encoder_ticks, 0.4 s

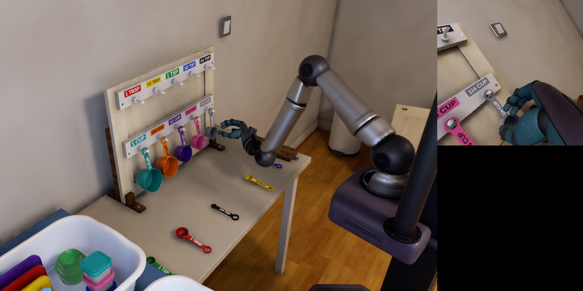R joints 8 64 19 102 13 -82 51, 697 38 164, 92 37 -16, 40 -87 28, 23, tips 15 28 124, 23 66 125, 6 66 125, -10 40 66, -21 39 60. Torso joints 649. Base. Camera -231 987 904, 60 -60 -52, -70 -71 1
2138,2779,2262,3212,2193,1115,2632,23,15,28,124,23,66,125,6,66,125,-10,40,66,-21,39,60,649,0,0,2048

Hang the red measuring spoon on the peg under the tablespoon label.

2105,2753,2161,3283,2001,1078,2595,23,15,28,124,23,65,125,6,66,125,-10,40,65,-22,39,59,649,0,0,2048
